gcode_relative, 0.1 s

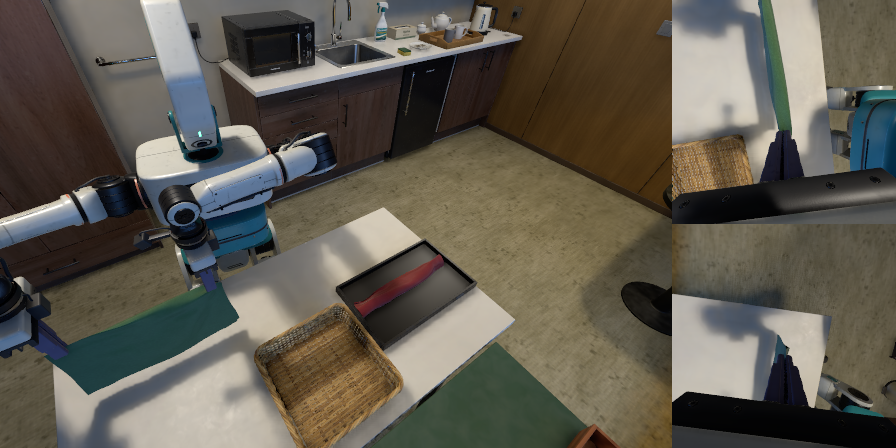R 394 -383 993, -4 -1 -100, -99 -14 4, 2. L 354 -77 993, -5 -1 -100, -99 -14 5, 2. Base. Camera 903 -22 1651, -64 33 -69, 43 90 3

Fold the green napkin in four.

T1 G91 G1 X-16.7 Y9.0 Z0.9 A-0.4 B1.5 C0.0 S0.4
T2 G91 G1 X-17.9 Y8.8 Z1.1 A-0.2 B1.5 C0.3 S0.0
